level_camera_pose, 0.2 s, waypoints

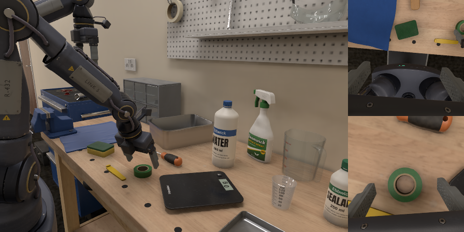R -101 350 697, 19 91 36, 89 0 -46, 96. L -313 44 851, 0 100 0, 67 0 -74, 110. Camera 1281, 0 27 96, 100 -1 0
R475587424519591536589500454096 L422511463500600500567500426110

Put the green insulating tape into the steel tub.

R474593424519591536589500454096
